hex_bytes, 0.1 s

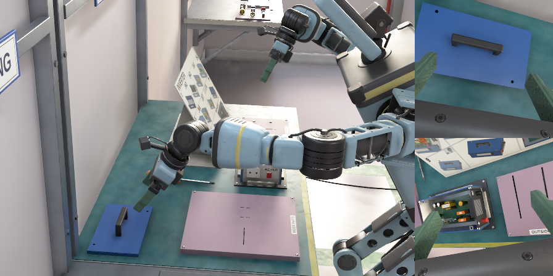R 208 666 1956, -45 84 -31, 7 38 92, 110. L -138 780 1368, -57 82 10, 9 -6 99, 110. Base. Camera 877, 1 41 91, 100 -3 0

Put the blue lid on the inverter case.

80080080080080080000781C7EA87183A83182C000800800800
